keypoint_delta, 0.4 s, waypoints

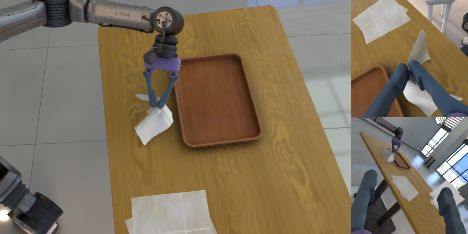R -400 747 39, 62 7 79, 74 -40 -54, 100. L -50 916 609, -14 64 -76, -98 0 18, 2. Camera 1769, 0 85 53, 100 0 0

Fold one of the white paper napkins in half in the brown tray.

R500500500 L533512511496502501505502499
